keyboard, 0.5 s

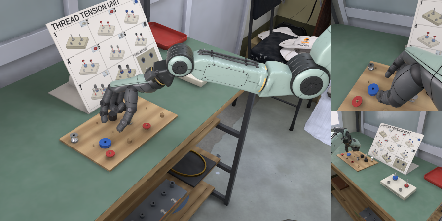R -114 652 823, -30 87 -40, -80 0 60, 24, tips 20 26 149, 20 86 150, 8 53 89, -13 49 80. Camera 721, 3 59 81, 100 -6 0

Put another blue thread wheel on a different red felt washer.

> a5 f9 s8 q1
